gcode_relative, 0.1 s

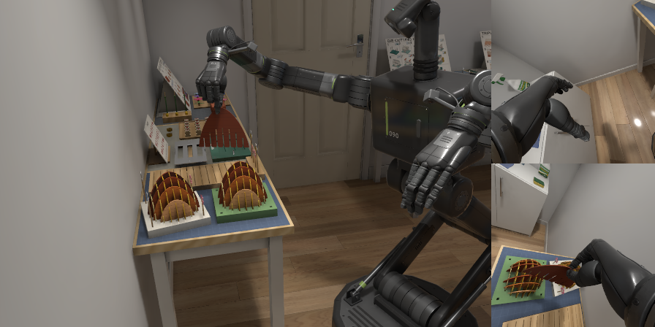R 553 -300 306, 7 8 -99, 71 70 10, 0, tips 15 40 124, 17 51 126, 6 45 63, -10 43 56, -22 42 51. L 384 301 230, 0 0 -100, -100 0 0, 96, tips 15 12 123, 21 -106 124, 4 -106 125, -13 -107 122, -28 -104 102. Base. Camera 1027 755 629, -43 -81 -40, -87 49 -5

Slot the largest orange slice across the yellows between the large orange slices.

T1 G91 G1 X-5.3 Y13.2 Z2.7 A-0.1 B0.0 C3.7 S0.0
T2 G91 G1 X0.3 Y0.1 Z-0.2
